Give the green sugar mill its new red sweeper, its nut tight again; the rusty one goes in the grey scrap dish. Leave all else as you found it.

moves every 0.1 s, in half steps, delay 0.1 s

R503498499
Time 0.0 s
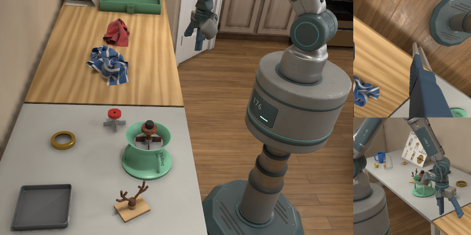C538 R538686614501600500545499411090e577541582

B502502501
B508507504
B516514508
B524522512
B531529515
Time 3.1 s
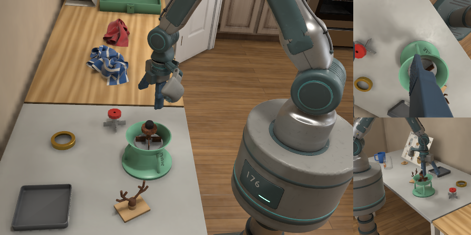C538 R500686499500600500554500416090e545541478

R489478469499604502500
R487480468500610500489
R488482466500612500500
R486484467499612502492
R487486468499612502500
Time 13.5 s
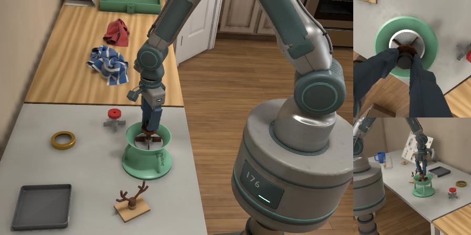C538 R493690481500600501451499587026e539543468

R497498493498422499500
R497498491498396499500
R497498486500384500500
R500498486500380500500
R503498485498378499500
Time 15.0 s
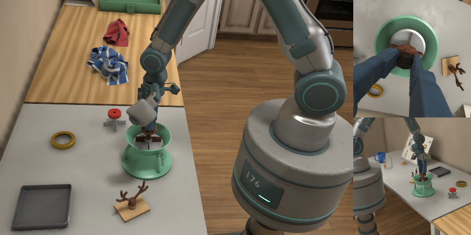C538 R495690475499600499521499402026e540542465

R513498509503378499500
R511498509503376499500
R510498511503376499500
R506498513504378500500
R504498512503378502500
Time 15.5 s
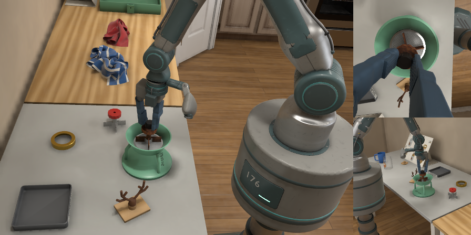C538 R498690478500600499596499473026e541541467

R500498512502378501500
R498498511502378501500
R496498509503386502500
R496498507502404501500
R498498503501434503500
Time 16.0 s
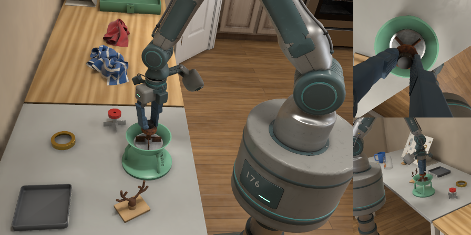C538 R497690481501600500571500570026e540542468

R500498500501468503500
R503498499
hold
hold
R504498498500500500514
hold
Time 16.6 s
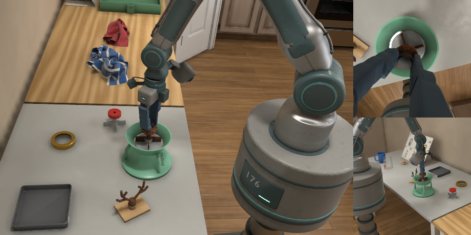C538 R496690482500600500547500588026e540542469

hold
hold
hold
hold
R506498499499518502500
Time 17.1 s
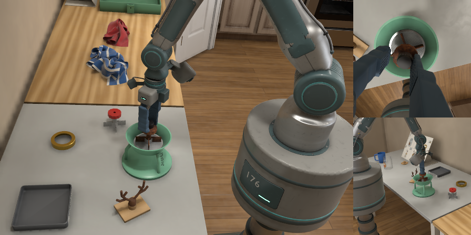C538 R496690482501600500547499588041e540542468

R512498500499546502500
R516498498499578502500
R514496493500604500500
R513496487498618499500
R509498482498622499500
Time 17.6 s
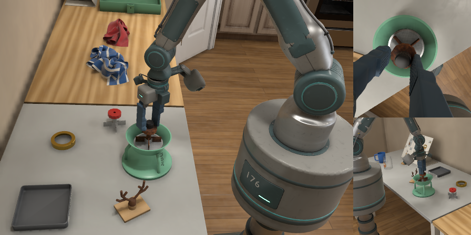C538 R498690481500600500582500557041e541541468

R505498482499622502500
R500498481499622502500
R498496482497622501500
R492498483497622501500
R488498485497622501500
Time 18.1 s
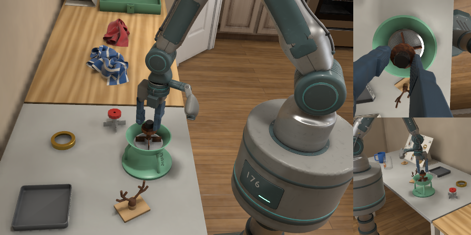C538 R499690476500600500589500455041e541541466

R487498487499622502500
R487496491499622502500
R486496496499622502500
R483498501497622501500
R482498505499622502500
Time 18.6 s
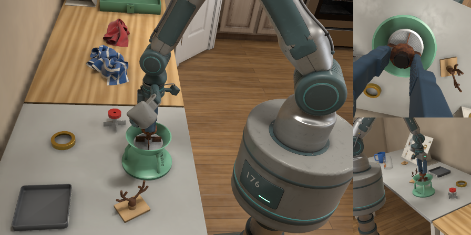C538 R495690474500600500502500400041e539542464

R485498509499622502500
R488496511500622500500
R493498515500622500500
R494498517502622501500
R498498518501622503500
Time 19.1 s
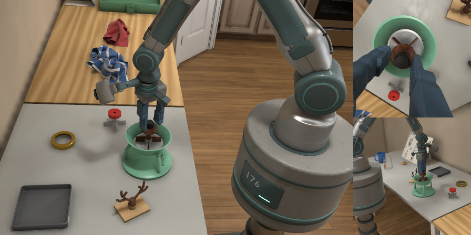C538 R490690476501600500413501451041e537544465

R502496518499622502500
R507496519500622500500
R510496518500622500500
R513498513502612501500
R516498505500594500500
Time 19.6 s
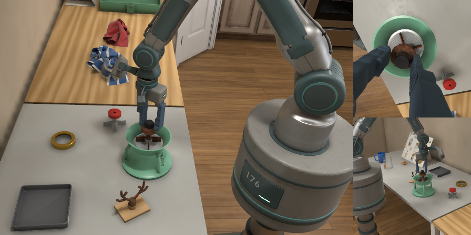C538 R491690481500600499415500553041e538544468

R514498500500564500460
R508496498500532500500
hold
hold
hold
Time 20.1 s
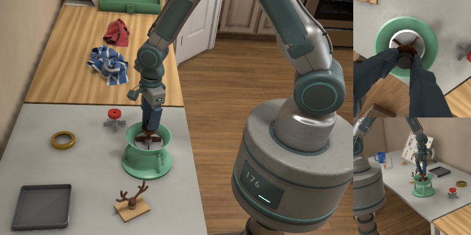C538 R493690482500600500451500587027e539543469

hold
R501498498500484500500
R498498496500456500500
R497498493501424498500
R495498490501398498500
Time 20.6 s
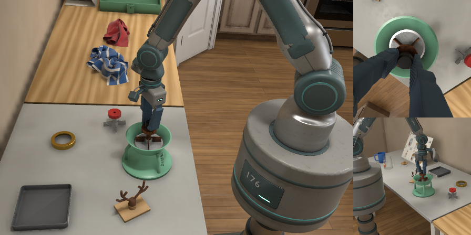C538 R492690481500600500440500580026e539543468

R496498488500382500500
R498498484500378500500
R503498485500378500500
R505498484498378499500
R507498485498378499500
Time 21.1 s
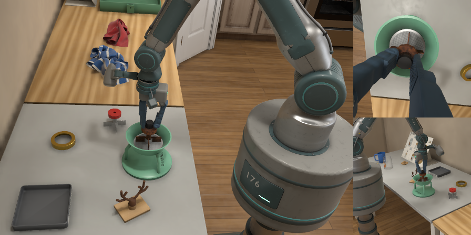C538 R491690478500600501400500493026e538543466

R510496488498378499500
R512498489500378500500
R515496491501378498500
R516496494501378498500
R517496496501378498500
